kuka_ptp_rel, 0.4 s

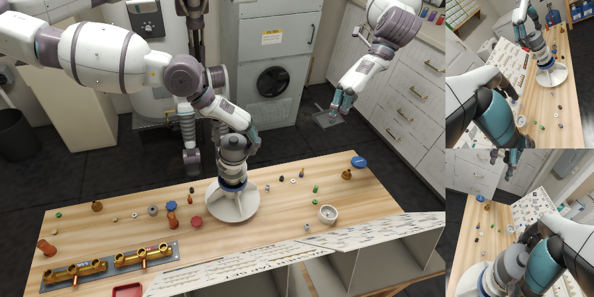R joints 100 43 -106 118 72 -41 22, 558 6 297, -2 1 -100, 50 87 0, 69, tips 22 13 153, 34 103 155, 9 103 154. L joints 57 81 -54 116 101 -56 -31, 526 360 330, 0 0 -100, -53 85 0, 56, tips 21 -6 153, 21 -110 155, 9 -54 92. Torso joints 566. Camera 1079 -138 835, -68 15 -72, 23 97 -2

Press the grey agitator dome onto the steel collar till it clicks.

R: PTP_REL {A1 -0.83, A2 0.00, A3 -0.18, A4 -0.51, A5 -0.12, A6 0.50, A7 -0.45}
R: GRIP(54.4)
